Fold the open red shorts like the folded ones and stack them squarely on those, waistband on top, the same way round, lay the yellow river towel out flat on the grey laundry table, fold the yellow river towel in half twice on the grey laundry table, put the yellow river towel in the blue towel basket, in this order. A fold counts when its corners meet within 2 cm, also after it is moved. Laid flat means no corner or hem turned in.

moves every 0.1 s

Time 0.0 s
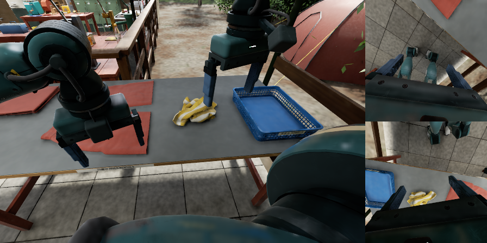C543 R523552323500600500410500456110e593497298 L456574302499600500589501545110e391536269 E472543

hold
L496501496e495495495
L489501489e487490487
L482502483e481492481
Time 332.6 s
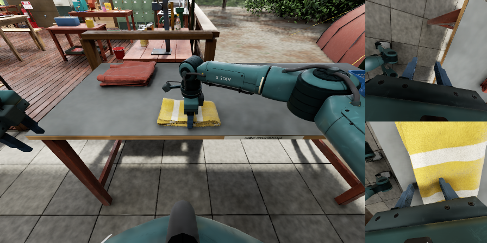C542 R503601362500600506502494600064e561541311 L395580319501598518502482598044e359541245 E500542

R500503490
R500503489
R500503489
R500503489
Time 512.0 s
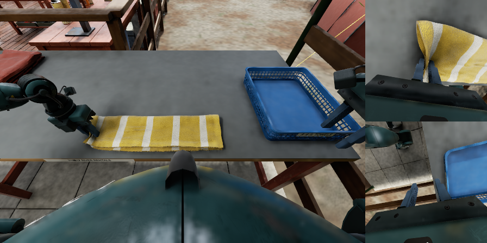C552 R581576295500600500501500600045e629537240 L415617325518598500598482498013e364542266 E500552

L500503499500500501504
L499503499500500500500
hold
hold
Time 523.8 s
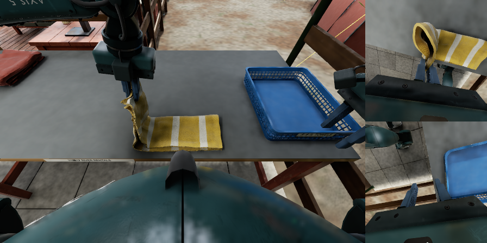C552 R581576295500600500501500600045e629537240 L462571324485599501599515498007e399517302 E500552

hold
hold
hold
hold
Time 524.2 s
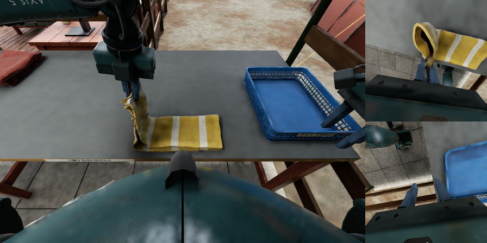C552 R581576295500600500501500600045e629537240 L462571324485599501599515498007e399517302 E500552

hold
hold
L503503500
L506505500500500501500
L508506500500500502500
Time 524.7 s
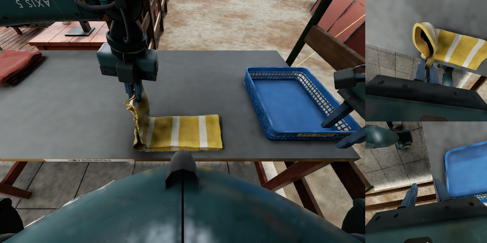C552 R581575295500600500501500600045e629537240 L464573324484599501599516498007e400518303 E500552

L509507500500500502500
L510508500500500502500
L511509500500500502500
L513509501500500503500
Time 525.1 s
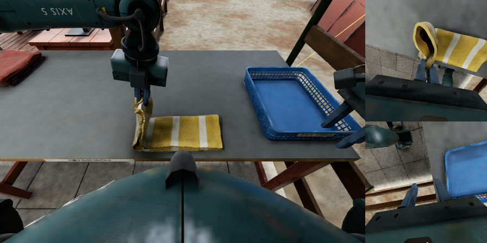C552 R581575295500600500501500600045e629537240 L468576324481598501598519498007e405518306 E500552

L513509500500500503500
L513510500500500503500
L513511500500500503500
L515512500500500504500
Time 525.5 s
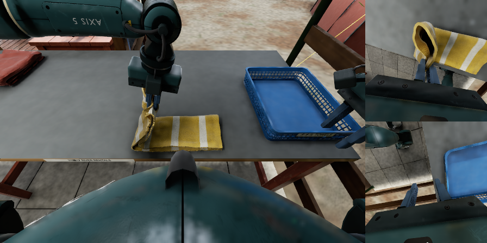C552 R581575295500600500501500600045e629537240 L474581324476597500597524498007e413519309 E500552

L515512500500500504500
L515513500500500504500
L515514500500500504500
L515514500500500503500
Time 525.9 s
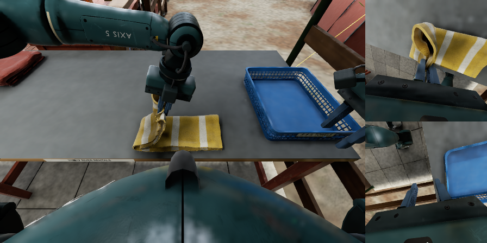C552 R581575295500600500501500600045e629537240 L481586324470595500595530498007e423522312 E500552

L515513500500500503500
L515514500500500503500
L516515500500500504500
L516514500500500504500
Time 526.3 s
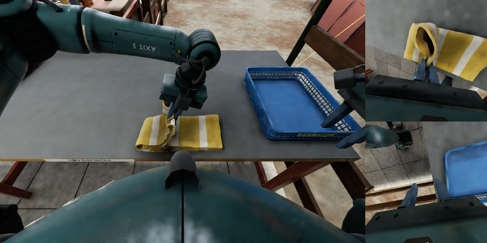C552 R581575295500600500501500600045e629537240 L486591324466594500594534498007e432525314 E500552

L515514499500500503500
L514513500500500503500
L514513500500500503500
L514512500500500503500
